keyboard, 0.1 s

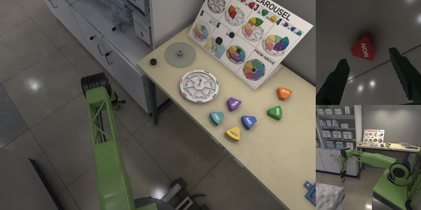R -395 1527 757, -7 97 24, 28 25 -93, 66. Base. Camera 1596, -3 90 44, 100 3 0

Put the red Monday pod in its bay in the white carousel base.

> w2 k2 l1
